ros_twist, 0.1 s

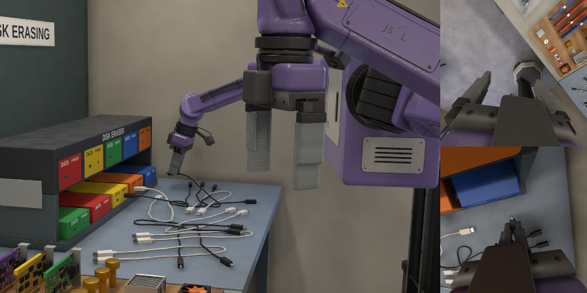R 530 -624 922, 27 -5 -96, -19 -98 0, 11. L 260 521 1160, 0 0 -100, 48 -88 0, 94. Base. Camera 298 1196 1292, 5 -99 -16, -100 -5 2

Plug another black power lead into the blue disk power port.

right_twist: {linear: {x: 0.048, y: -0.005, z: -0.023}, angular: {x: 0.01, y: -0.01, z: 0.03}}
right_gripper: {position: 0.000}
left_twist: {linear: {x: 0.000, y: 0.000, z: 0.000}, angular: {x: 0.00, y: 0.00, z: 0.00}}
left_gripper: {position: 0.094}
cmd_vel: {linear: {x: 0.000, y: 0.000}, angular: {z: 0.00}}
